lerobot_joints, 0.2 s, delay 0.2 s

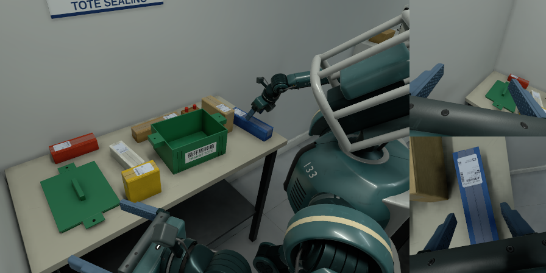R joints 43 109 -55 122 -105 55 51, 368 -500 89, 41 -19 -89, -42 -91 0, 75. L joints 11 52 39 141 -127 75 20, 416 386 358, 100 0 -7, 0 -100 -4, 110. Torso joints 310. Base. Camera 169 577 763, 30 -74 -60, -92 -39 3
{"right_j1.pos": 42.7, "right_j2.pos": 108.9, "right_j3.pos": -54.6, "right_j4.pos": 122.4, "right_j5.pos": -104.8, "right_j6.pos": 55.3, "right_j7.pos": 51.3, "right_grip.pos": 68, "left_j1.pos": 11.0, "left_j2.pos": 51.6, "left_j3.pos": 39.3, "left_j4.pos": 141.5, "left_j5.pos": -127.3, "left_j6.pos": 75.0, "left_j7.pos": 20.0, "left_grip.pos": 100, "t1.pos": 309.6, "forward.pos": 0.0, "left.pos": 0.0, "turn_left.pos": 0.0}

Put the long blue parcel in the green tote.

{"right_j1.pos": 40.2, "right_j2.pos": 103.9, "right_j3.pos": -56.6, "right_j4.pos": 118.2, "right_j5.pos": -109.9, "right_j6.pos": 52.7, "right_j7.pos": 52.7, "right_grip.pos": 62, "left_j1.pos": 11.0, "left_j2.pos": 51.6, "left_j3.pos": 39.4, "left_j4.pos": 141.5, "left_j5.pos": -127.3, "left_j6.pos": 75.0, "left_j7.pos": 19.9, "left_grip.pos": 100, "t1.pos": 309.6, "forward.pos": 0.1, "left.pos": 0.0, "turn_left.pos": 0.0}
